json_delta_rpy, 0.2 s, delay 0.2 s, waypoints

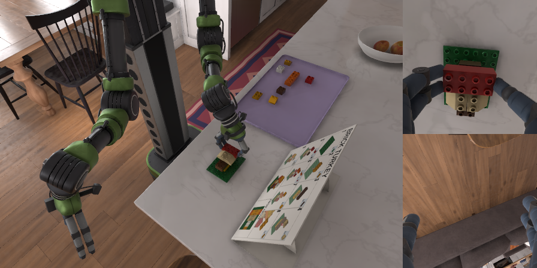R 387 -744 183, 27 -40 -88, 94 -6 32, 126, tips 0 -75 146, 12 74 147, -12 74 147. L 517 -206 69, -2 0 -100, 100 0 -2, 57, tips 0 36 145, 12 -38 146, -12 -38 147. Base. Camera 827 -681 872, -43 45 -78, 78 63 -7

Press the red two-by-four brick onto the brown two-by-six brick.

{"right": {"position": {"x": -0.1, "y": 0.0, "z": 0.0}, "rotation": {"roll": -0.2, "pitch": -0.3, "yaw": 0.1}, "index": {"index_x": 0.0, "index_y": -0.1, "index_z": 0.0}, "middle": {"middle_x": 0.0, "middle_y": -0.1, "middle_z": 0.0}}, "left": {"position": {"x": 0.0, "y": 0.0, "z": -12.0}, "grip": 0.34, "thumb": {"thumb_x": 0.0, "thumb_y": -29.3, "thumb_z": -8.7}, "index": {"index_x": 0.0, "index_y": 26.3, "index_z": -5.9}, "middle": {"middle_x": 0.0, "middle_y": 26.3, "middle_z": -5.9}}, "base": {"forward": -0.2, "left": 0.2, "turn_left": 0.0}}
